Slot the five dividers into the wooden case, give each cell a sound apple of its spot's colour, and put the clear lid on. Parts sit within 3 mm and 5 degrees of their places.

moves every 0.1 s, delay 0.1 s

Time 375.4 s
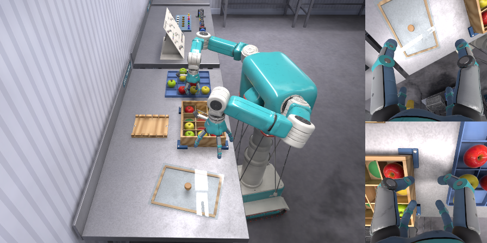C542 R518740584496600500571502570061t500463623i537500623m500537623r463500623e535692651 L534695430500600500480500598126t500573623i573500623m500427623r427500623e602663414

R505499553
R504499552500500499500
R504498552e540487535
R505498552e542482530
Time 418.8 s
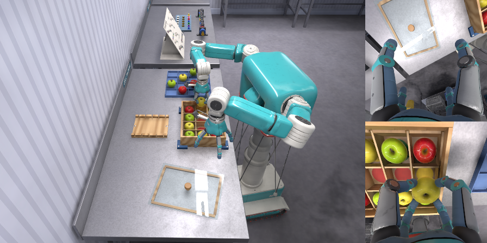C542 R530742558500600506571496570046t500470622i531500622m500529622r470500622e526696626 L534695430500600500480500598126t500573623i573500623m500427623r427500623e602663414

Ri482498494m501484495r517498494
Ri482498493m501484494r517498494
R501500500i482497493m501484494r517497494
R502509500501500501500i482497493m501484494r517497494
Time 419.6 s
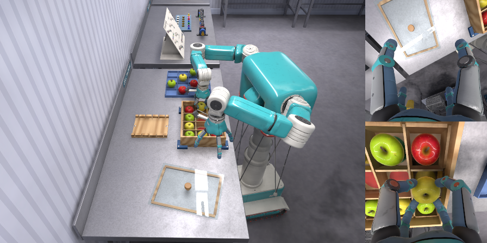C542 R531751558498600507571496570046t500470622i530500622m500529622r470500622e526700626 L534695430500600500480500598126t500573623i573500623m500427623r427500623e602663414

R501509500i482497494m501485495r517497494
Ri482497494m501485495r517497494
R500499500i482496493m501485495r517496494
Rt500512496i482496493m501485495r517496494
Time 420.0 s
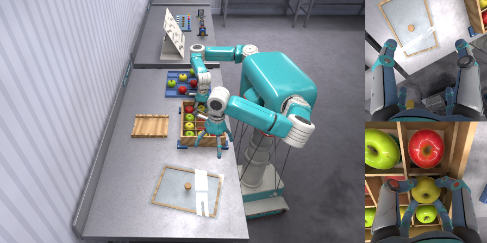C542 R531755558498600507571496570046t500470622i530500622m500529622r470500622e527702626 L534695430500600500480500598126t500573623i573500623m500427623r427500623e602663414

Ri482496493m501485495r517496494
R501499500i482496493m501485495r517496494
R501502500i482496493m501485495r517496494
R502504500t500509497i486497495m501489496r513497496
Rt500503499i495499499m500496499r505499499
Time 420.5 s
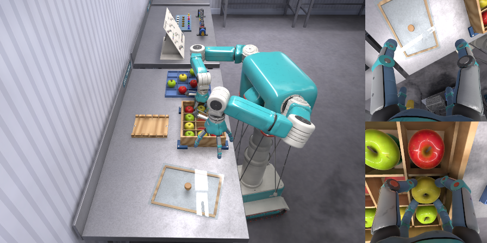C542 R531756558498600507571496570046t500470622i530500622m500529622r470500622e527702626 L534695430500600500480500598126t500573623i573500623m500427623r427500623e602663414

Rt500499500i501500500m500501500r499500500
R500497500t500498500i502500500m500502500r498500500
R500494500i501500500m500501500r499500500
R501487500
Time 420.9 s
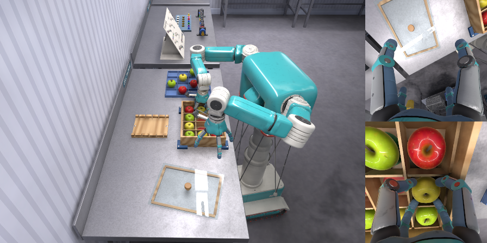C542 R531756558498600507571496570049t500468622i532500623m500530622r469500622e527702626 L534695430500600500480500598126t500573623i573500623m500427623r427500623e602663414

R501478500
R500470502i501500500m500502500r499500500
R497467508t500496501i504500501m500506501r495500501
R489473524499500500500
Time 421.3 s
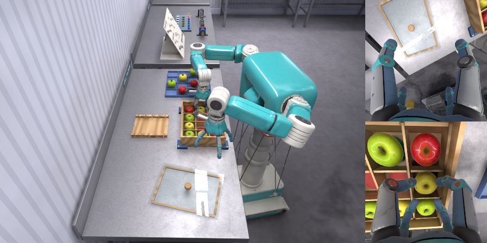C542 R531748558498600507571496570050t500467622i533500622m500531622r468500622e526698626 L534695430500600500480500598126t500573623i573500623m500427623r427500623e602663414

R482481539t500496501
R478490547498500499500i502500500
R477495549
R477498549499500500500r499500500
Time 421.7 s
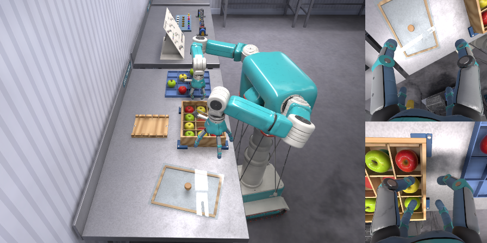C542 R523740572499600505571497570060t500463623i536500623m500536623r464500623e531693641 L534695430500600500480500598126t500573623i573500623m500427623r427500623e602663414

R477499549499500500500
R476499549498500500500
R476499549
R477503548498500500500
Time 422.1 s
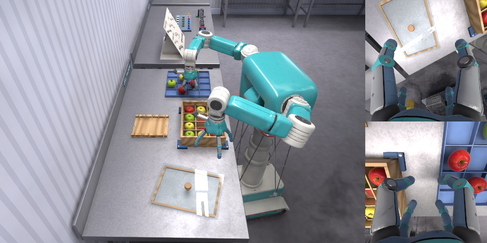C542 R513739594500600502571498570060t500463623i537500623m500537623r463500623e540692659 L534695430500600500480500598126t500573623i573500623m500427623r427500623e602663414

R479509545
R485519531
R492525516
R497517506500500501500
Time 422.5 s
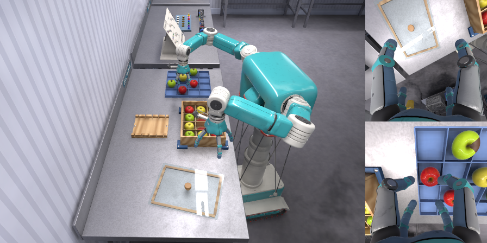C542 R504744612500600500571500570060t500463623i537500623m500537623r463500623e548693669 L534695430500600500480500598126t500573623i573500623m500427623r427500623e602663414

R500505502
hold
hold
R501508500501500500500
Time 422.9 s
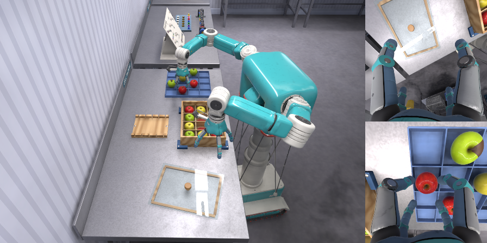C542 R503749614500600500571500570060t500463623i537500623m500537623r463500623e549695670 L534695430500600500480500598126t500573623i573500623m500427623r427500623e602663414

R501517501
R501519500501500500500e498505498
R501515500
R501509500
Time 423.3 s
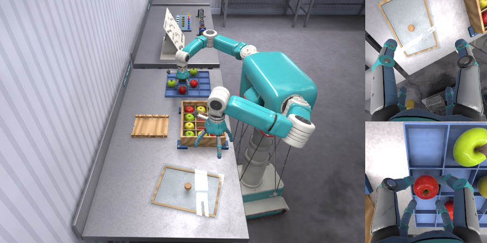C542 R503755614500600502571499570060t500463623i537500623m500537623r463500623e548697669 L534695430500600500480500598126t500573623i573500623m500427623r427500623e602663414

R501505501
R500501500
hold
hold
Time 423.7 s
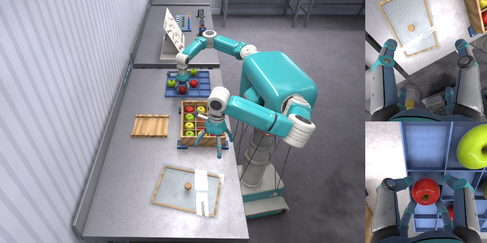C542 R503758614500600502571499570060t500463623i537500623m500537623r463500623e548698669 L534695430500600500480500598126t500573623i573500623m500427623r427500623e602663413

Rt500504500i496500500m500496500r505500500
Rt500510500i490500500m500495500
Rt500505500i495500500m500495500r505500500
Rt500505500i495500500m500499500r505500500
Rt500504499i495500499m500495499r505500499
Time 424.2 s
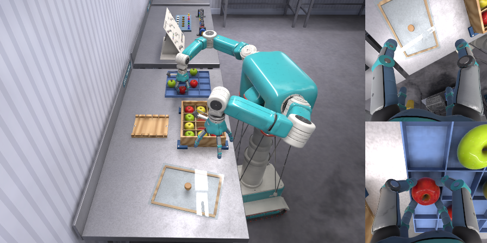C542 R503758614500600502571499570053t500468624i532500624m500534623r467500624e548698669 L534695430500600500480500598126t500573623i573500623m500427623r427500623e602663413

Rt500510497i487500496m500486496r513500496
Rt500515494i479500492m500478492r521500492
Rt500516494i478500491m500477492r523500491
R501497500
R501487500
R501474500
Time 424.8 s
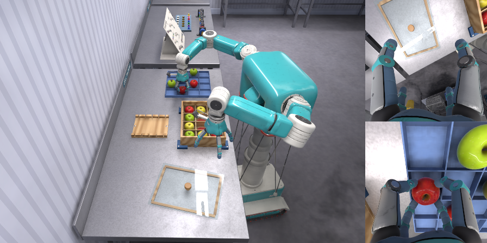C542 R503758614500600502571499570048t500470623i529500622m500531623r469500623e548698669 L534695430500600500480500598126t500573623i573500623m500427623r427500623e602663413

R502460498i481500493
R503451493
R507455480
R511466466
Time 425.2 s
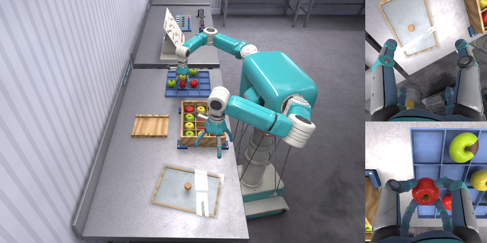C542 R503743612499600502571499570048t500470623i529500622m500531623r469500623e548692669 L534695430500600499480500598126t500573623i573500623m500427623r427500623e602663413

R514480455500500499500
R516491450
R516498448
R516499448499500500500
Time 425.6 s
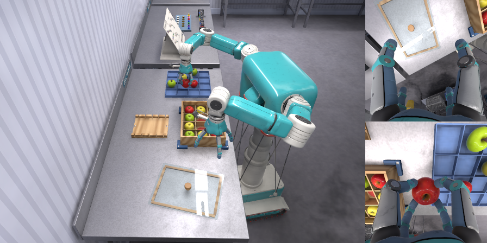C542 R509733594500600502571499570048t500470623i529500622m500531623r469500623e540690658 L534695430500600499480500598126t500573623i573500623m500427623r427500623e602663413

R516499448
R516499448e481498458
R516499449
R516498449
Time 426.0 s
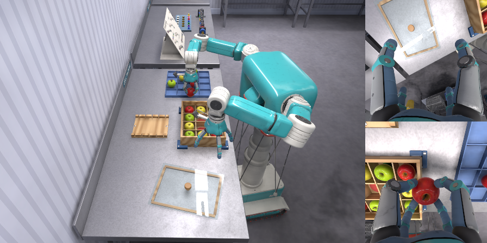C542 R516734569500600501571499570048t500470623i529500622m500531623r469500623e529690636 L534695430500600499480500598126t500573623i573500623m500427623r427500623e602663414

R516498449499500500500
R516498448
R516499448m499480493
R517499448i481499493m499480492r522499492
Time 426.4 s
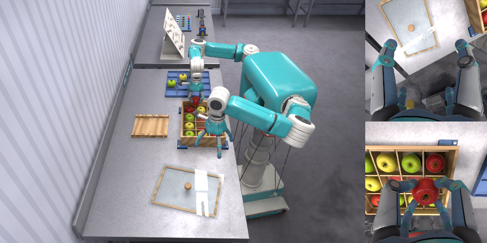C542 R523734546500600501571500570048t500470623i529500622m500531623r469500623e526690614 L534695430500600499480500598126t500573623i573500623m500427623r427500623e602663414

R516502449i481499493m499480492r522499492
R515507453i481499493m499480492r522499492
R511517467499500500500i481499493m499480493r522499492
R506524483i481499493m498480493r522499492
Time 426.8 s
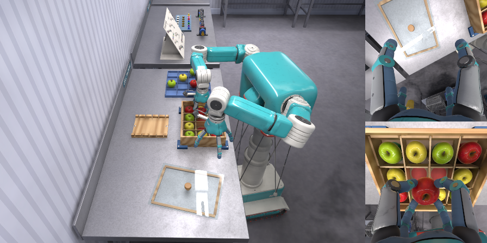C542 R529736527500600501571500570048t500470623i529500622m500531623r469500623e527690598 L534695430500600499480500598126t500573623i573500623m500427623r427500623e602663414

R502517494i481499493m498480493r522499492
Ri481499493m498480493r522499492
R501499500i481499493m498480493r522499492
Ri481499493m498480493r522499492
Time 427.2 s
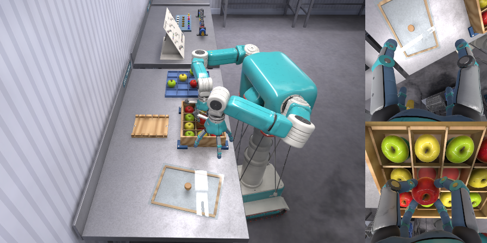C542 R530743522500600500571500570048t500470623i529500622m500531623r469500623e528694594 L534695430500600500480500598126t500573623i573500623m500427623r427500623e602663414

Ri481499493m498480493r522499492
R501498501i481499493m498480493r522499492
R501505501501500500500i481499493m498480493r522499492
R500516502502500501500i481499493m498480493r522499492
R500524502i481499493m498480493r522499492
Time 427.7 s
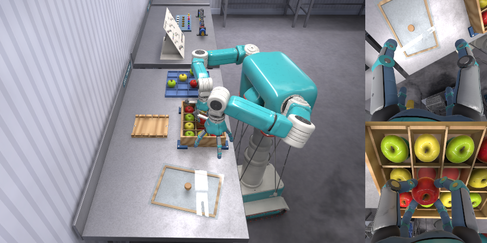C542 R530744522500600500571500570048t500470623i529500622m500531623r469500623e528694594 L534695430500600500480500598126t500573623i573500623m500427623r427500623e602663414

R501524501i481499493m498480493r522499492
R501519500i481499493m498480493r522499492
R501511500i482499493m498480493r522499492
R501505500i482499493m497480493r522499492
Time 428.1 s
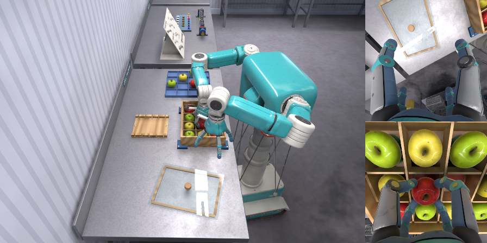C542 R530754523499600502571499570048t500470623i529500622m500531623r469500623e528700594 L534695430500600500480500598126t500573623i573500623m500427623r427500623e602663414

R501501500i482499493m497480493r522499492
Ri482499493m497480493r522499492
Ri482498493m497480493r522498492
Ri482498493m497480493r522498492
R500500501i482498493m497480493r522498492
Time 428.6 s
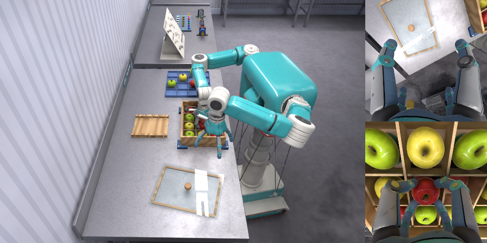C542 R530756523499600502571500570048t500470623i529500622m500531623r469500623e528701594 L534695430500600500480500598126t500573623i573500623m500427623r427500623e602663414

R500503501i482498493m497480493r522498492
R501504500t500508498i490499497m498489497r511499497
Rt500501500i499500500m500499500r501500500
R501499500t500498500i501500500m500501500r499500500
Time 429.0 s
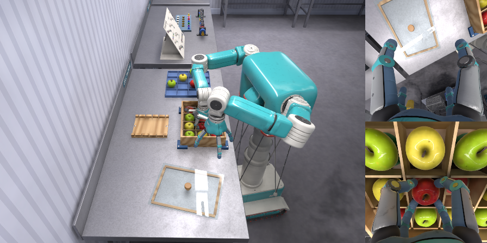C542 R530757523499600502571500570049t500470623i529500623m500532623r468500623e528701594 L534695430500600500480500598126t500573623i573500623m500427623r427500623e602663414

R501498500t500497500i502500500m500502500r498500500
R501492500i502500500
R501483500m500501500
R501473502i502500500m500499500
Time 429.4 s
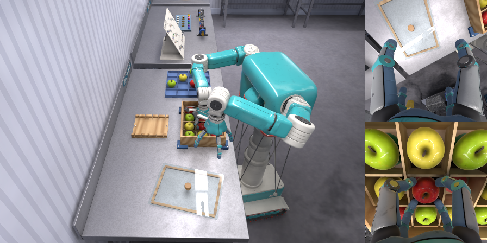C542 R530755523499600502571499570054t500467623i531500623m500534623r466500623e528701594 L534695430500600500480500598126t500573623i573500623m500427623r427500623e602663414

R501467504t500499500i502500500m500500501
R500468516t500496500i505500500m500503500r497500500
R499475534
R498484548
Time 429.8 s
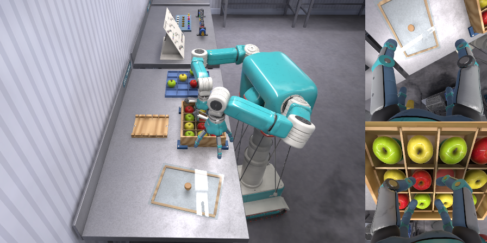C542 R530742527499600502571500570057t500465623i534500623m500535623r465500623e527694597 L534695430500600500480500598126t500573623i573500623m500427623r427500623e602663414

R497492554m500502500
R497497554
R498499554
R498499555
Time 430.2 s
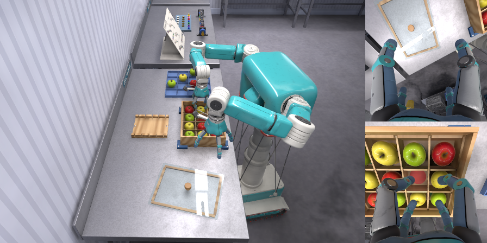C542 R528740553499600501571500570061t500463623i537500623m500537623r463500623e526692625 L534695430500600500480500598126t500573623i573500623m500427623r427500623e602663414

R497499555
R497499554
R497498554
R497499554
